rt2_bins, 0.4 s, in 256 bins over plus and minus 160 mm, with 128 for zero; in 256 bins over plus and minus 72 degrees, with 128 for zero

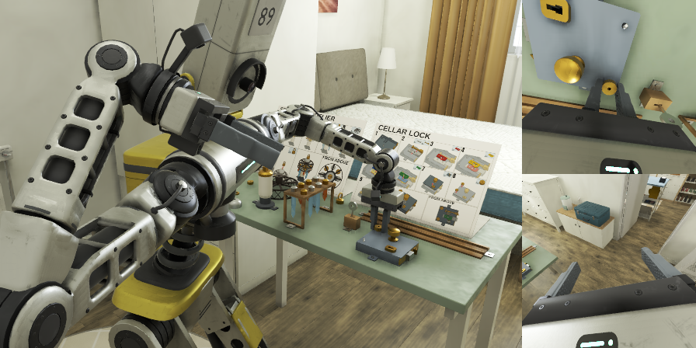R 251 -294 492, 90 13 -42, 24 -95 22, 110. L 349 477 41, 0 1 -100, -92 38 0, 24. Base. Camera 409 -784 652, -31 89 -34, 95 33 0

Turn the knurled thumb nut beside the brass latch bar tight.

0 128 128 128 128 128 128 0 128 128 128 128 128 40 165 128 128 128
